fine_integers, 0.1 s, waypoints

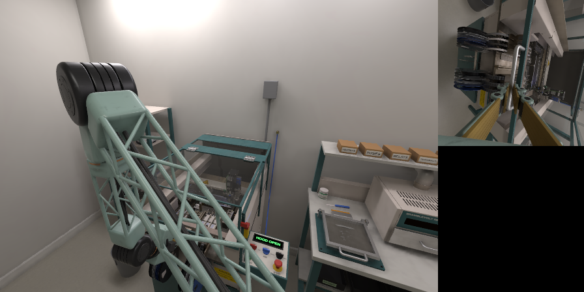R 702 -81 169, 42 -64 -65, 35 -54 76, 11. Base. Head -35 22. Camera 56 157 905, 76 -53 -38, -57 -82 0
70216,-8052,16904,21960,6542,3125,1093,0,0,0,-6121,3848

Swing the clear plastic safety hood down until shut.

70756,-8675,14904,22029,6538,2968,0,0,-1,-8,-6018,3844
